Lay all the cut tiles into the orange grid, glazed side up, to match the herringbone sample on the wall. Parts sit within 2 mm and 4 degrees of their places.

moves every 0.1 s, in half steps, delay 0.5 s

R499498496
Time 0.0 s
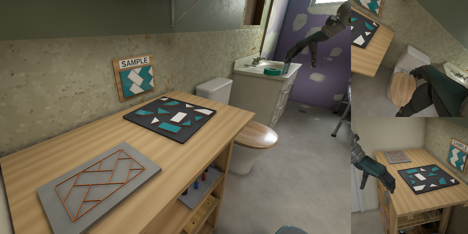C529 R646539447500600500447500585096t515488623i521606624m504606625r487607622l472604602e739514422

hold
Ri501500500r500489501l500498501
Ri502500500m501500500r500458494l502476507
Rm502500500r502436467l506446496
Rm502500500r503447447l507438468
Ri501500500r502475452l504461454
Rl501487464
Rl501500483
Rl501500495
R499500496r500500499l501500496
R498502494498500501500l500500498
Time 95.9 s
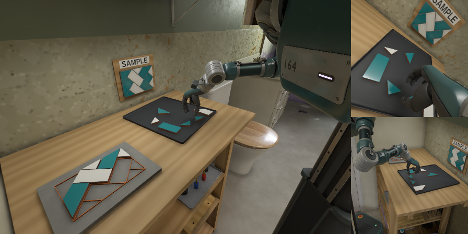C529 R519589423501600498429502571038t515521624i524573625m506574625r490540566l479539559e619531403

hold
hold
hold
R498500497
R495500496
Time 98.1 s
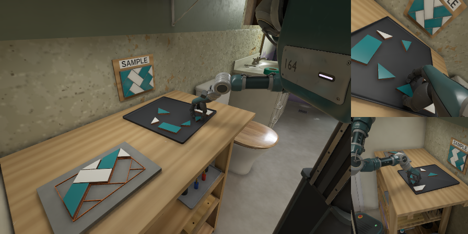C529 R527601429500600499430500571033t515523624i524571625m506571626r490540566l478539560e622541386

Rt500506500i500494500
Rt500505500i500494500m500495500
Rt500502500i500499500m500499500
Rt500506498i499497499m500498499r500500499l500500499
R499502498t501511496i499496498m500497498r500500497l501500497
Rt501513496i499494498m500495498
R497496500t501511497r500500497
R496490498t501511497m500495498r500500497l501500498
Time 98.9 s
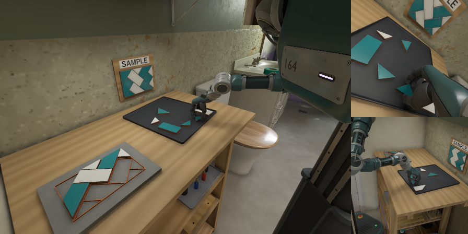C529 R527601429500600499430500571024t515527625i524566626m506567625r490540566l478539560e622541386

R498480497l501500498e500500500
R499472498r500500497l500500498e499508488
R492466489r500500497l500500498e494514487
R480460472e490514497
R466464451499498498500r500501497l500501498e481520504
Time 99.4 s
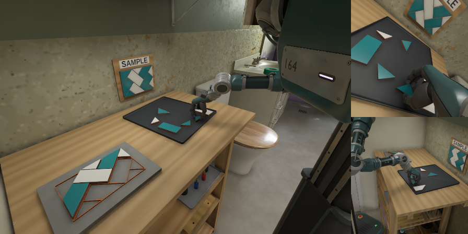C529 R527601430500600499430500571022t515529624i524566625m506566625r490540563l479539557e622541386

R451472434
R441482419498498497500
R435490411498498497500r499501498l500501498
R433496408498498497500
R435500407498498497500
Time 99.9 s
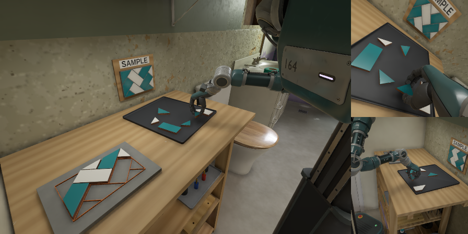C529 R524593426500600499430500571022t515529624i524566625m506566625r490540559l479539554e622543384

R435502407498498497500r500502499l500501500
R435500407498498497500
R435500407498496497500
R436500408e415542476
R436502408496498498500
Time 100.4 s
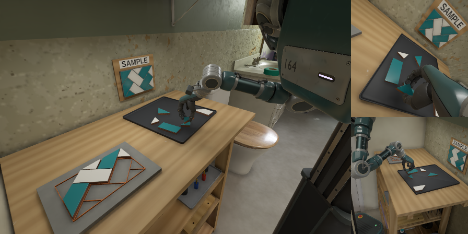C529 R509590405502600498429503570022t515529624i524566625m506566625r490541556l478541551e609555383

R437502407496498498500e411532474
R436500405e411526477
R436498408499498498500e408518484
R436500408496498498500e404510492
R437502407496498498500e407506479
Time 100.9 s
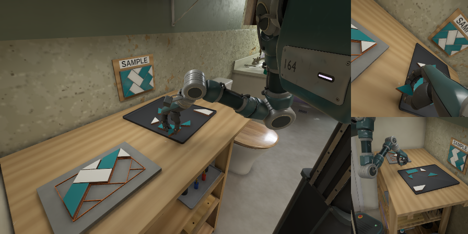C529 R493590381504600496428506569022t515529624i524566625m506566625r490543556l478542551e588569377

R442504414498498497500e421504460
R449508421e437502449
R460514435497498500500e456500458
R471520452
R483518473
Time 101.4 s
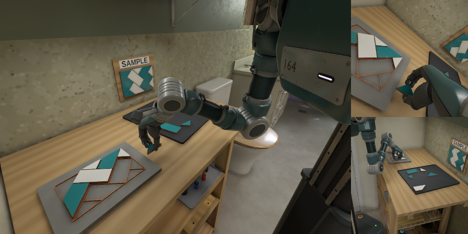C529 R476590357506600494427509567022t515529624i524566625m506566625r490543556l478542551e564575371

R494510487
hold
hold
hold
hold
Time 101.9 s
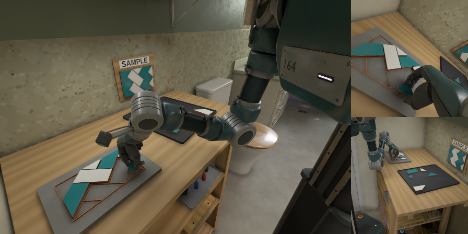C529 R464593341508599493426511566022t515529624i524566625m506566625r490543556l478542551e549576361

hold
R504498499
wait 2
R503500498
hold
R503500500
R501500504
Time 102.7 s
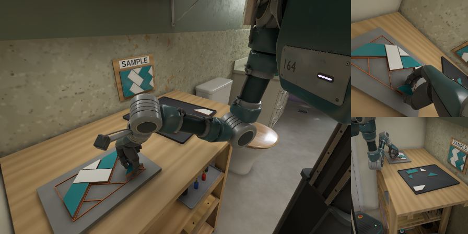C529 R464594340508599492426511566022t515529624i524566625m506566625r490543556l478542551e549576360

R501502509
R500502510498498501500
R500504507
R501508502500500500500e501500512
R503510498e499498513
R502510499e500498514
R502510499e499498516
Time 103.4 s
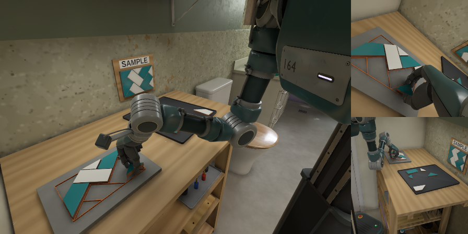C529 R464595341508599492426511566022t515529624i524566625m506566625r490543556l478542551e549576361

R502508499e495498518
R500504500e492498520
R497504502e491496521
R500506500507500507500e496496529
R505508497517500517500
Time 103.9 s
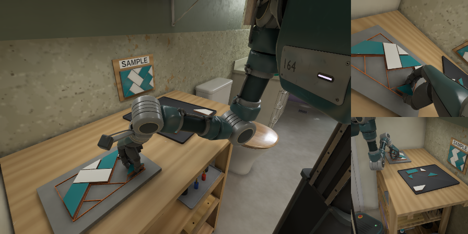C529 R464597342508599492426511566022t515529624i524566625m506566625r490543556l478542551e550575364

R507506495514500517500
hold
hold
R502504499502500499500t500509498m500496500
R502502499t500504500i500498500m500499500
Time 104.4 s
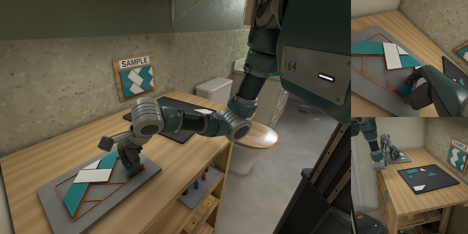C529 R463598343506600494425508566022t515528624i524565625m506565624r490543556l478542551e548575369

Rt500499500i500501500m500501500
Rt500499500
R503502498t500498500i500502500m500502500
R503498498t500498500i500503500m500503500
R503492498t500495500i500505500m500505500
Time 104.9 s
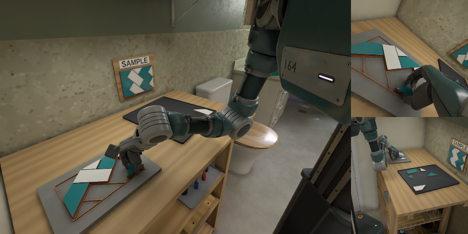C529 R464598342498600500425499566022t515529624i524565625m506566624r490543556l478542551e550575371

R502484499t500489500i500511500m500511500r500499502l500500503
R502472499t500486500i500513500m500513501r500498506l501498505
R503466500500502500500r500498504l501498506e486496505
R514468512500508500500t500494500r500498506l500499503
R526478530500514500500r500499505l500500502
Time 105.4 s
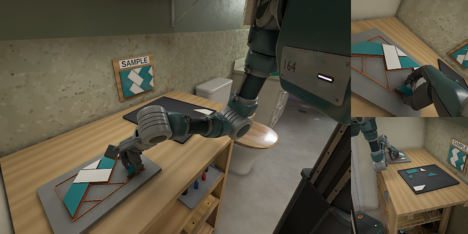C529 R464598342499600500425499566026t515526624i524568625m506568624r490543556l478542551e550575371

R542484553500522500500l500500502
R553488568500530500500
R562492578502536499500r500500501e562504498
R565496582502538499500r500500501e567504495
R565498582502538499500l501499501e565500499
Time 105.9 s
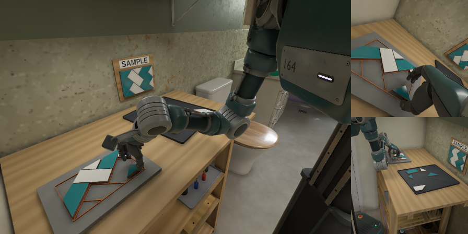C529 R465591344498600500427499568054t515512624i524582625m506582625r490541561l478540557e548574371

R564498585502538499500e563498495
R565500586502538499500e563498485
R566500583502538499500
R566498583502538499500
R564498585502538499500
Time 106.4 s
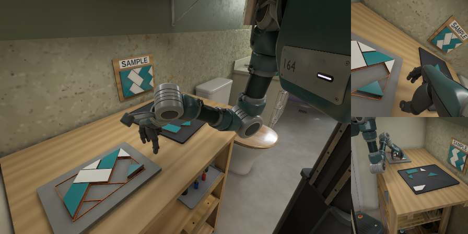C529 R478589362499600500447499585055t515512624i524582625m506582625r490540566l478540559e561575373

R564500585502538499500
R564498585502538499500e539488510
R564498585502536499500e534488510
R564498585502536499500e529490507
R564500585500538500500e522494504
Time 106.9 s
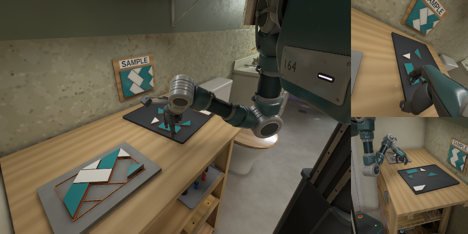C529 R495589384499600500479500598055t515512624i524582625m506582625r490540566l479539559e576574372

R563498583500538500500e516494506
R564498585502538499500e510494508
R564498585502538499500e504496509
R564500585502538499500e499498513
R562500581502538499500e495498518
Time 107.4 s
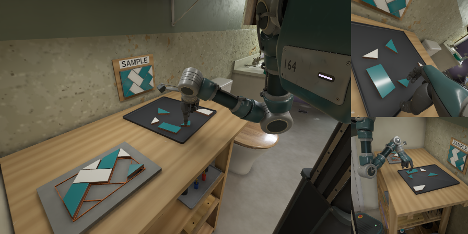C529 R511589407500600500512500599055t515512624i524582625m506582625r490540566l479539559e586571373

R557504575502534499500e494496519
R549512566502530499500e494498516
R537520550502522499500
R526524533500516500500
R513516515
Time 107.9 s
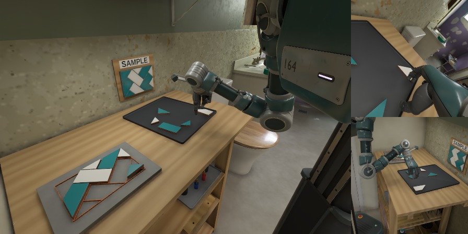C529 R528589430500600500545500589055t515512624i524582625m506582625r490540566l479539559e588570375

hold
R500500497
hold
hold
hold
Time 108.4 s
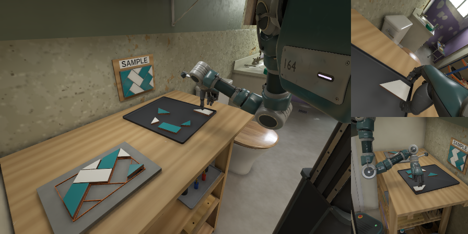C529 R539593445500600500565500576055t515512624i524582625m506582625r490540566l479539559e586569378

hold
R498498497
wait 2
R500500500
hold
R500508500
R502524503501500502500
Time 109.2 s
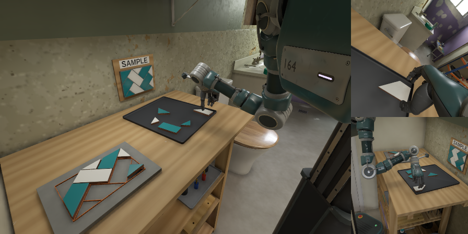C529 R540593446500600500566500575055t515512624i524582625m506582625r490540566l479539559e586569378

R505532504
R506530501
R502522499
R499514498
R499506498
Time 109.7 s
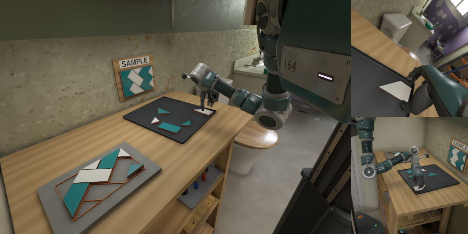C529 R540595446500600500566500576055t515512624i524582625m506582625r490540566l479539559e586569378

hold
hold
R500502497502500499500t500503500i500497500m500497500
Rt500505500i500495500m500495500
Rt500505500m500495500
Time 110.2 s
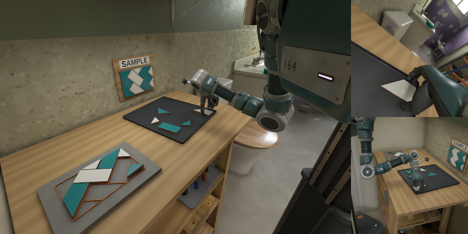C529 R540601447500600500566500575055t515512624i524582625m506582625r490540566l479539559e587570375

R499500498t500505500i500495500m500495500
Rt500499500i500495500m500495500
Rt499500500i499500500m500499500
Rt500505500i499499500m500499500r500500499
R500498497t501512499i499498500m500498499r500500497l500500498
R500492497t501514498i500495499m500496498
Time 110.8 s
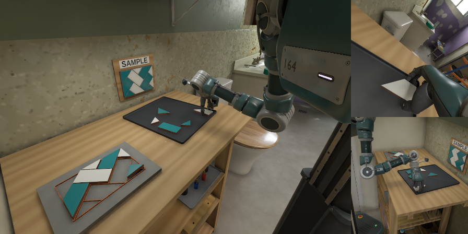C529 R540601447500600501566499575048t515515624i524578625m506578625r490540566l479539559e587570375

R500486497t501511498m500495498r500500497l501500497
R499476498t501511499i500492499m500492499r500500497e500496514
R498468497i499492499r500500497l501501497e501494519
R493458490500494500500t501512498m500493499r500500497
R487456482500484500500i499494499r500500497l500500498
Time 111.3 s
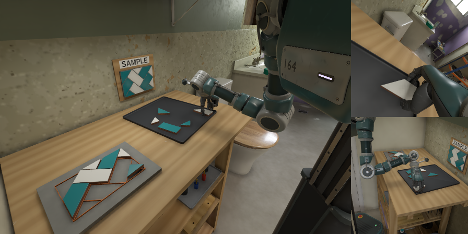C529 R540601447500600501566499575046t515516625i523577626m506577626r490540565l479539559e587570375

R479462471500474500500m500495498r500501497l500500498
R471472462500468500500
R466482455498462501500
R465492454498460501500r499501498l500501498
R465498454498460501500e529488497
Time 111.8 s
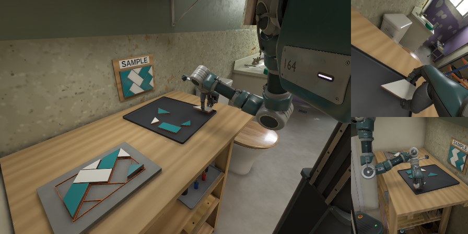C529 R539595446500600501565499576044t515516625i524575625m506575626r490540561l479540555e587569377

R466500455498460501500
R465498456497458502500r500502499l500501499
R463498455497458502500
R462500453498460501500
R465500454498460501500
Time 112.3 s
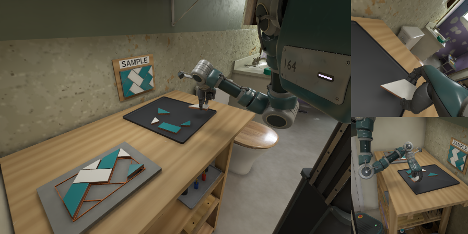C529 R532589437500600500539500592044t515516624i524575625m506576625r490541558l479540553e592568376

R465500454497460502500e520486515
R465500454497460502500
R463500455498458501500
R463500455497458500500
R463498455497460500500
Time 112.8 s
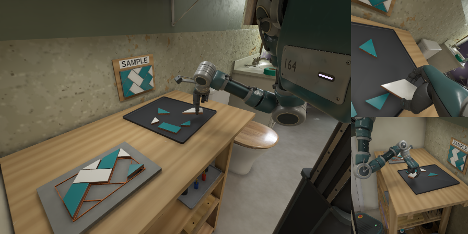C529 R523589425499600498504502600044t515516624i524575625m506576625r490543556l478542551e598565376

R463498455497460500500
R463500455498460501500
R464500452497460500500e497488534
R464498452497460500500
R463498455497460500500
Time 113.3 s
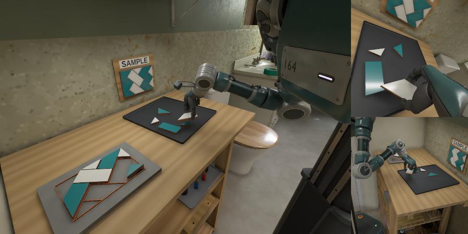C529 R514589414500600496467504594044t515516624i524575625m506576625r490543556l478542551e602561380

R463500455497460500500
R462500453497458500500
R462500453497458500500
R463500455497460500500
R463498455497460500500
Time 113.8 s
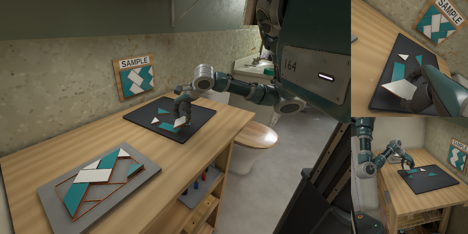C529 R505589402503600495436505576044t515516624i524575625m506576625r490543556l478542551e600559388

R464498452497460500500
R464498452497460500500
R464500452497460500500
R465498454499460498500
R465498454499460498500
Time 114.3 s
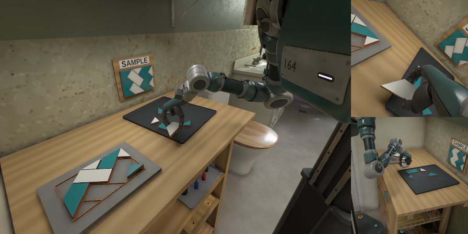C529 R495589390506600495412508548044t515516624i524575625m506576625r490543556l478542551e594558396

R462498453499458498500
R464500452497458500500
R465498454497460500500
R465498454499460498500
R464498452499460498500
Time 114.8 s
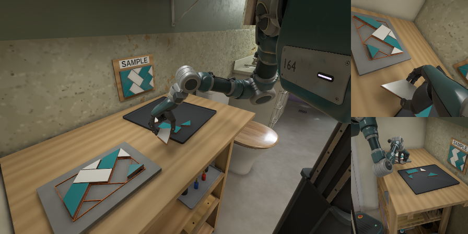C529 R486589379509600496401509513044t515516624i524575625m506576625r490543556l478542551e582557405

R466500451499460498500
R467498452499460498500
R467498452499460498500
R467498452499460498500
R467498452499460498500
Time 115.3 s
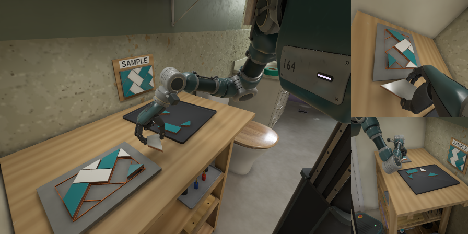C529 R477589367512599499404511476044t515516624i524576625m506576625r490543556l478542551e566557410

R467498452500460500500
R467498452500460500500
R467498452499460498500
R467498452499460498500
R466498451502460499500
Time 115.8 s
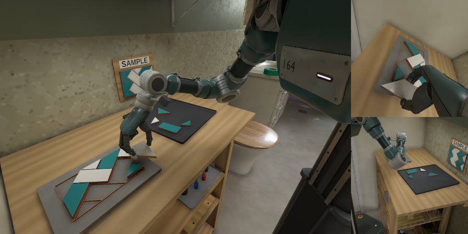C529 R467589355513599504419513443044t515516624i524576625m506576625r490543556l478542551e548557408

R468498451502460499500
R468498451500460500500
R467500452500458500500
R467500452502458499500
R468500454502460499500
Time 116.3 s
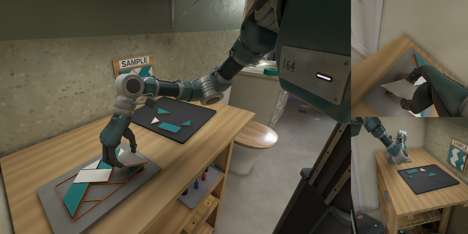C529 R458589343512599508445514418044t515516624i524576625m506576625r490543556l478542551e531557402

R472502456500464500500
R476506463500470500500
R483512473500476500500
R489514481500484500500
R495510489500492500500
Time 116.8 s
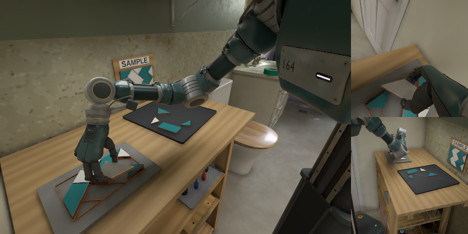C529 R449590332509599514479516403044t515516624i524576625m506576625r490543556l478542551e514553391

hold
hold
R503498498
hold
hold
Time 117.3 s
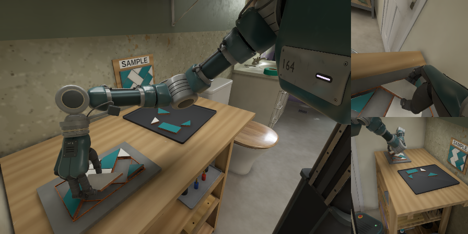C529 R442592324506598516504516401044t515516624i524576625m506576625r490543556l478542551e504550381

hold
R503498498
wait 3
R503502498502500499500
R504506495504498495500
R504508492504498492500
R503508493504500495500
R503510498
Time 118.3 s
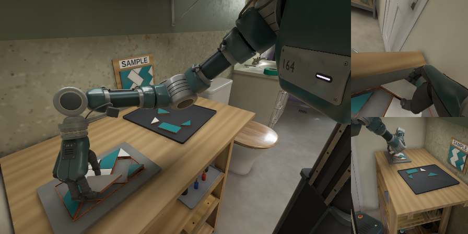C529 R442593323506598516505516401044t515516624i524576625m506576625r490543556l478542551e504550380

R503510500
R503510500
R502508499
R500506497
R498504494
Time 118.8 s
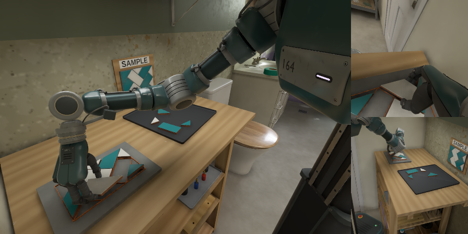C529 R443595322510598519506519402044t515516624i524576625m506576625r490543556l478542551e502549378

R498502494
R502502496500498507500t500513498i500494499m499496500
R506500498500498514500
R507498500499498513500
R504498499499500506500
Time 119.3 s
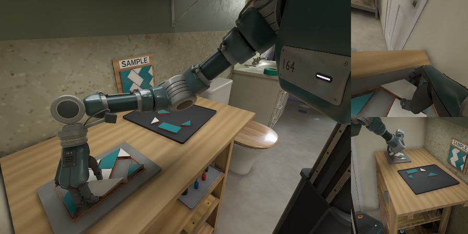C529 R443597323510598519506518402044t515516624i524575625m506575625r490543556l478542551e503550378

R500498497
hold
Rt501509499i500496499m500496499
Rt500503500i500499500m500499500
Rt500499500i500501500m500501500
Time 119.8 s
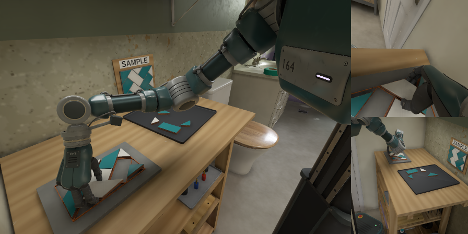C529 R443597322502598519506518402044t515516624i524575625m506576625r490543556l478542551e505551380

Rt500499500i500501500m500502500
R503496498t500498500i500502500m500502500
Rt500498500i500503500m500503500
R500494497t500496500i500505500m500504500r500499502l500499501
R500490497t500497500r500498506l501498505
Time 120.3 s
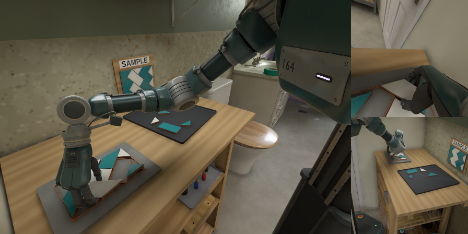C529 R443597322503598519506518402046t515516624i524576625m506577626r490543556l478542551e505551380

R501482494r500499505l500498504
R503474493r500499503
R502468496r500498504l501498503
R512472514500504500500
R524482537498508501500l501499503
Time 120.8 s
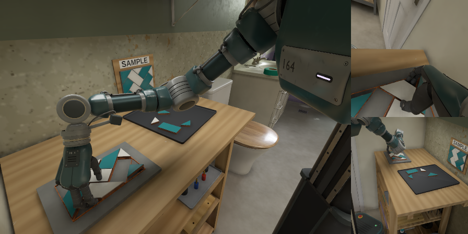C529 R442596322503598519506518402053t515512624i524580625m506581626r490542557l478541551e505551380

R536492565496512501500t500501500r500500502
R544494584496516501500
R549496595496518501500r500501501l500501501
R553496597494518502500r500501501
R553498600494518502500l500501501
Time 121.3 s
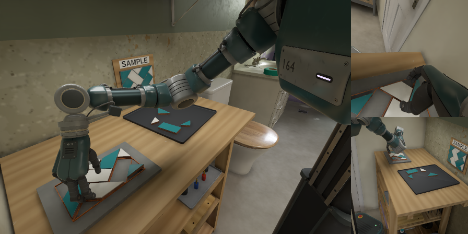C529 R444590323503598519504518402056t515511624i524582625m506582626r490539564l479538557e504550381

R553498600496520501500
R552498598496520501500
R553498597494518502500e591474563
R554498599495518503500e593468559
R554500601497518502500
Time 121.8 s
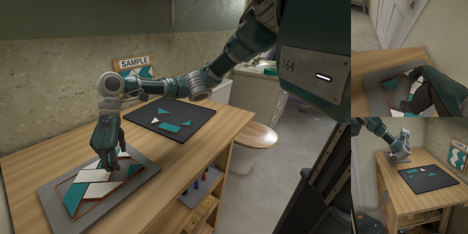C529 R456589346503599513489513401055t515512624i524582625m506582626r490540566l479539559e521552401

R553498600497518502500
R553498600497520502500
R554500599495520503500
R553502597495518503500
R549506588497516502500e572472508
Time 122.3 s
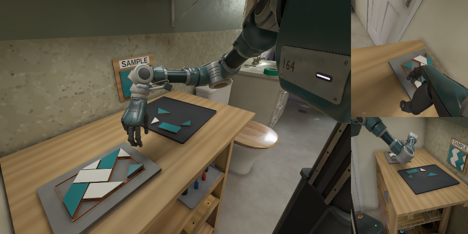C529 R469589372503600507472508404055t515512624i524582625m506582626r490540566l479539559e545546419

R543512575498514501500
R532520556498510501500
R522522538498508501500
R513514518
hold
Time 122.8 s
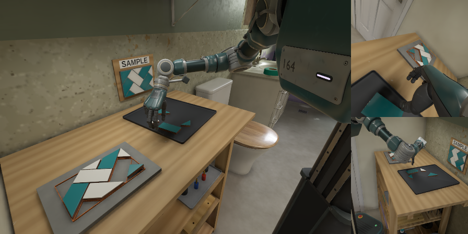C529 R482589398501600502457502410055t515512624i524582625m506582626r490540566l479539559e567532430

hold
hold
hold
R504520495
R506538491
